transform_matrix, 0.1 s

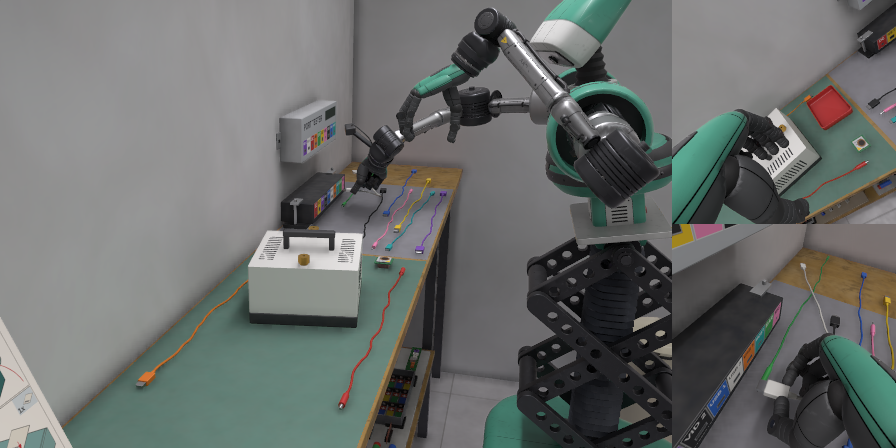R 634 -150 48, 46 4 -89, 7 -100 -1, 5, tips 18 33 106, 18 60 108, 7 45 63, -11 42 56, -22 42 52. L 373 332 308, 0 0 -100, -100 0 0, 61, tips 15 -9 125, 21 -85 126, 4 -85 125, -12 -86 122, -27 -87 110. Base. Camera 218 1621 538, 24 -92 -30, -97 -26 1
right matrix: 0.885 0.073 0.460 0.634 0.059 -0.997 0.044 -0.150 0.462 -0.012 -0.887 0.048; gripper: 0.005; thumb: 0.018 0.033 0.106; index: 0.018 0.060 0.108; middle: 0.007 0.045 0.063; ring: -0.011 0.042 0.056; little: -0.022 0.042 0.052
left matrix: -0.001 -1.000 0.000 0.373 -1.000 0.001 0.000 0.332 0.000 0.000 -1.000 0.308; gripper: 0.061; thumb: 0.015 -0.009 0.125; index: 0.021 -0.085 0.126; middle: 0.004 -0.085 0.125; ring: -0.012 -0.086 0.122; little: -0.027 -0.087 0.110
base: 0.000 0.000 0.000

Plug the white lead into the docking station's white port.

right matrix: 0.887 -0.018 0.462 0.650 -0.021 -1.000 0.002 -0.154 0.462 -0.011 -0.887 0.032; gripper: 0.000; thumb: 0.018 0.037 0.105; index: 0.019 0.055 0.105; ring: -0.011 0.043 0.056
left index: 0.021 -0.084 0.126; middle: 0.004 -0.084 0.125; little: -0.027 -0.087 0.109
